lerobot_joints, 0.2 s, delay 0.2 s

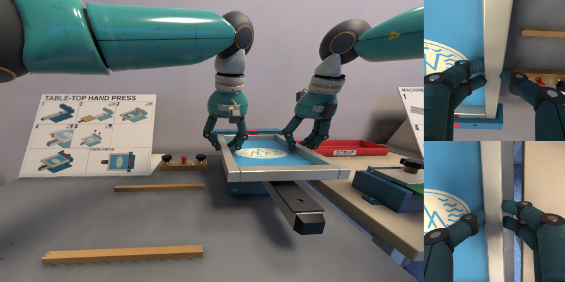R joints 75 65 -57 96 -105 81 -43, 561 -268 944, 28 1 -96, 0 -100 -1, 15, tips 0 -17 145, 12 15 146, -12 15 146. L joints 91 17 -59 70 60 -93 -24, 559 -58 948, 29 0 -96, 2 100 1, 16, tips 0 15 144, 12 -17 146, -12 -17 146. Torso joints 473. Base. Camera 201 -5 1070, 96 -5 -29, -5 -100 0
{"right_j1.pos": 75.2, "right_j2.pos": 65.0, "right_j3.pos": -57.3, "right_j4.pos": 95.7, "right_j5.pos": -105.2, "right_j6.pos": 80.9, "right_j7.pos": -42.9, "right_grip.pos": 12, "right_thumb_x.pos": 0.0, "right_thumb_y.pos": -17.2, "right_thumb_z.pos": 145.0, "right_index_x.pos": 11.5, "right_index_y.pos": 15.5, "right_index_z.pos": 146.0, "right_middle_x.pos": -11.5, "right_middle_y.pos": 15.4, "right_middle_z.pos": 146.0, "left_j1.pos": 90.5, "left_j2.pos": 16.8, "left_j3.pos": -59.1, "left_j4.pos": 70.4, "left_j5.pos": 59.7, "left_j6.pos": -92.8, "left_j7.pos": -24.1, "left_grip.pos": 12, "left_thumb_x.pos": 0.0, "left_thumb_y.pos": 15.4, "left_thumb_z.pos": 144.5, "left_index_x.pos": 11.5, "left_index_y.pos": -17.3, "left_index_z.pos": 145.9, "left_middle_x.pos": -11.5, "left_middle_y.pos": -17.2, "left_middle_z.pos": 145.9, "t1.pos": 472.7, "forward.pos": 0.0, "left.pos": 0.0, "turn_left.pos": 0.0}

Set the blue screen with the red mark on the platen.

{"right_j1.pos": 75.9, "right_j2.pos": 63.6, "right_j3.pos": -57.5, "right_j4.pos": 92.7, "right_j5.pos": -105.2, "right_j6.pos": 80.8, "right_j7.pos": -44.6, "right_grip.pos": 0, "right_thumb_x.pos": 0.0, "right_thumb_y.pos": 13.2, "right_thumb_z.pos": 128.4, "right_index_x.pos": 11.5, "right_index_y.pos": -7.3, "right_index_z.pos": 135.2, "right_middle_x.pos": -11.5, "right_middle_y.pos": -7.3, "right_middle_z.pos": 135.3, "left_j1.pos": 91.3, "left_j2.pos": 15.9, "left_j3.pos": -59.1, "left_j4.pos": 66.8, "left_j5.pos": 59.6, "left_j6.pos": -91.8, "left_j7.pos": -26.3, "left_grip.pos": 0, "left_thumb_x.pos": 0.0, "left_thumb_y.pos": -11.8, "left_thumb_z.pos": 129.5, "left_index_x.pos": 11.5, "left_index_y.pos": 6.5, "left_index_z.pos": 135.9, "left_middle_x.pos": -11.5, "left_middle_y.pos": 6.6, "left_middle_z.pos": 135.0, "t1.pos": 472.7, "forward.pos": 0.0, "left.pos": -0.1, "turn_left.pos": 0.0}
